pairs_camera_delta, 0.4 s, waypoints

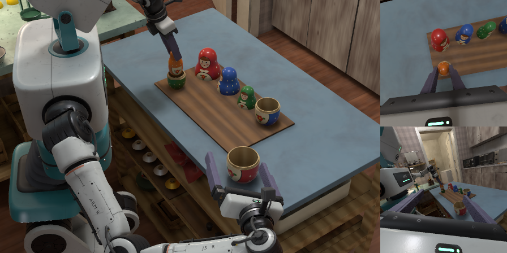R 108 88 1327, -15 -59 80, 92 20 32, 128. L -53 -249 1935, 29 61 73, 51 55 -66, 35. Camera 1214, -3 -76 -65

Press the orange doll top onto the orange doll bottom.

R: position x=+0 y=+0 z=+0 | L: position x=+1 y=+9 z=+6 grip=-11
